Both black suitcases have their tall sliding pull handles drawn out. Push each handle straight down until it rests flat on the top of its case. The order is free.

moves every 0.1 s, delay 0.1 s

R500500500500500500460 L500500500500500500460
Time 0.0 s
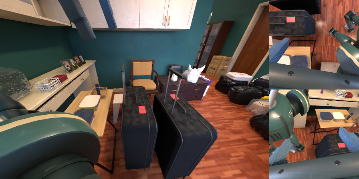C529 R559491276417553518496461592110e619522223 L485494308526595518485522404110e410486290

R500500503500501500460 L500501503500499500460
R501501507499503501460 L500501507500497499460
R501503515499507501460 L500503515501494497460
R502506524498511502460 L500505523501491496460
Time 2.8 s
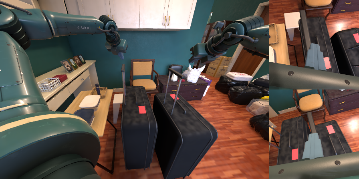C529 R573524373499555583600498502000e590514255 L480525407516572567596504473000e421492312

R503513517498510502500 L499511518501491497500
R502509510499507501500 L499508511501495498500
R501505505 L500504505501497499500
R501502502500502500500
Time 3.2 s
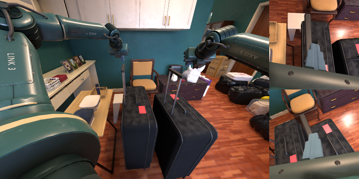C529 R574529380509557582599500489000e579516262 L480529413511571570599500484000e426491316

L500500500500500500500
hold
hold
R498504499 L499504500
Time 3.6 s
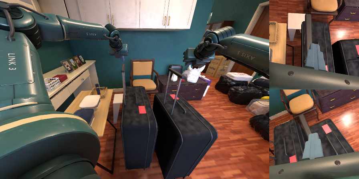C529 R574529380510557581599500488000e578516263 L480529414511571570599500484000e426491316

R495510499 L498512501
R494519500 L498521501499500500500
R496526500 L499528501e496509506
R499529500 L499530500
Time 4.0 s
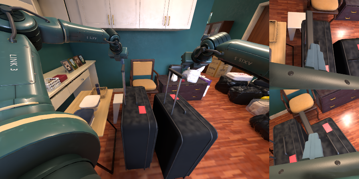C529 R572533380510557581599500488000e579517263 L479534414511571570599500484000e426492317

R500528500 L500528500499500500500
R499532500 L500531500
R500540500499500500500 L500541500
R501550501 L500551500498500501500
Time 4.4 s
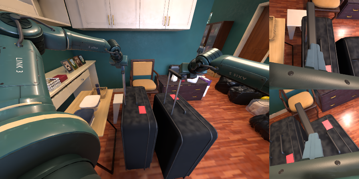C529 R572547380510557582599500488000e584522262 L479547414511571569599500484000e425496320

R500555501 L500554500497500501500
R500556500 L500555500
R500556500 L499556500497500500500
R501556501499499500500 L499556500
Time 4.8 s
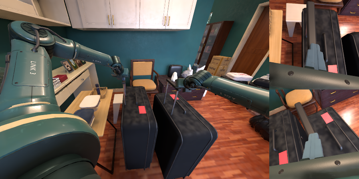C529 R572567380509557581599500489000e586530263 L479568415511573568599500484000e427500324

R500556501498499500500 L499555500497499500500
R500555501 L499554500
R500552500 L498551500
R501549500e492523503 L498548500498500501500
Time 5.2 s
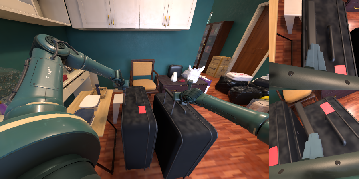C529 R572589380509558581599500489000e586542264 L479589415511574566599499484000e431507331

R500545500 L498544500
R500540500 L498539500498500501500
R500536500 L498535500
R500530500499500500500 L498530500498499500500
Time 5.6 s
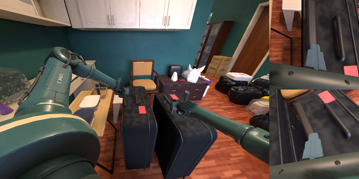C529 R572605380508558581599500490000e583551265 L480606414511576565599500484000e433516336

R500526500 L498526500
R500521500 L498520500
R500517500 L498516500
R500514500 L498513500
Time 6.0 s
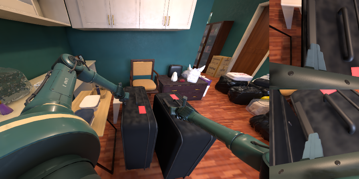C529 R572614380508558581599500490000e579557265 L480615414511576564599499484000e435522338

R501511500 L498512500
R500509500 L498509500
hold
hold
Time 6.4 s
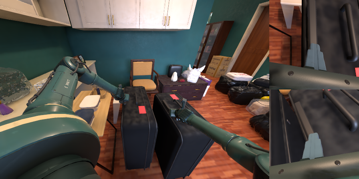C529 R572618380508558581599500490000e577560265 L479618414511576564599499484000e435525339

hold
L499504501
R501506500 L499507501
R501509500 L499510501
R500509501 L499511501
R500510501
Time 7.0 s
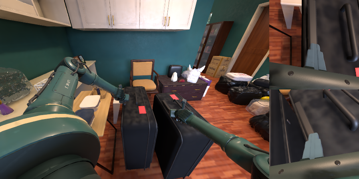C529 R572618381508558581599500490000e576561266 L479618415511576564599499484000e436525340

hold
L499510501
hold
hold
R501505499 L499505501
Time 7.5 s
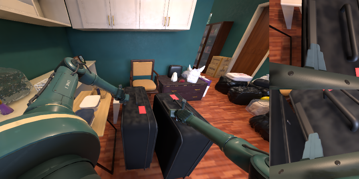C529 R572618381508557582600500490000e576561266 L480618415511576565599499484000e435526340

R501498498497501500540 L499498500498500501540
R500483496498501500540 L499484497499500501540
R499466493499500500540 L499468494500500500540
R499454487500500500540 L499456487500500500540e484472485
